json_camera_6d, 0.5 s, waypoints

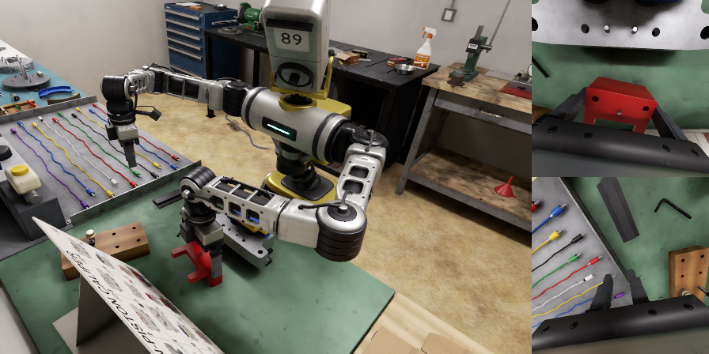R -384 -49 957, -6 83 56, 49 51 -70, 28. L -146 188 796, -5 83 56, 59 47 -65, 104. Base. Camera 664, 6 -83 -56
{"right": {"position": [-0.384, -0.049, 0.957], "rotation": [0.868, -0.234, 0.439, 0.493, 0.512, -0.703], "gripper": 0.028}, "left": {"position": [-0.146, 0.188, 0.796], "rotation": [0.803, -0.298, 0.516, 0.593, 0.475, -0.650], "gripper": 0.104}, "base": [0.000, 0.000, 0.000]}

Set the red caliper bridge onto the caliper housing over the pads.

{"right": {"position": [-0.383, -0.050, 0.957], "rotation": [0.868, -0.233, 0.439, 0.493, 0.512, -0.703], "gripper": 0.028}, "left": {"position": [-0.139, 0.141, 0.761], "rotation": [0.803, -0.294, 0.518, 0.593, 0.476, -0.649], "gripper": 0.092}, "base": [0.000, 0.000, 0.000]}
